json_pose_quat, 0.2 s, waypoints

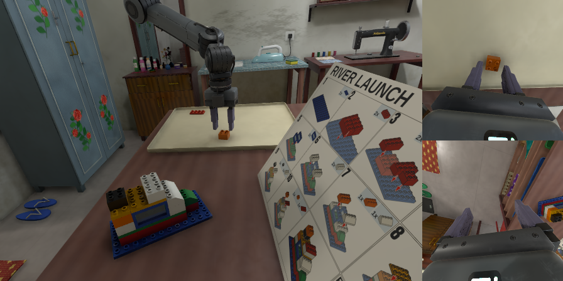R 280 -146 212, 0 0 -100, 0 100 0, 94. L 153 433 50, 0 0 -100, 63 78 0, 43. Base. Camera 809 172 351, -85 28 -45, 35 93 -9
{"right": {"position": [0.280, -0.146, 0.212], "rotation": [0.000, 0.000, 1.000, 0.000], "gripper": 0.094}, "left": {"position": [0.153, 0.433, 0.050], "rotation": [0.000, 0.334, 0.943, 0.000], "gripper": 0.043}, "base": [0.000, 0.000, 0.000]}

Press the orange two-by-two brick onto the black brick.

{"left": {"position": [0.152, 0.434, 0.037]}}
